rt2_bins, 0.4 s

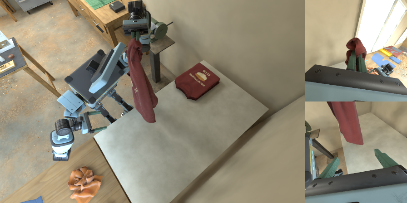R 387 -213 363, 37 77 -52, 90 -43 2, 108. L 487 99 761, 60 -78 -17, -80 -61 0, 5. Base. Camera 897 -256 1215, -34 34 -88, 79 61 -7

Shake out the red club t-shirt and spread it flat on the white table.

0 137 137 142 150 117 125 17 135 129 130 128 128 167 255 128 128 128
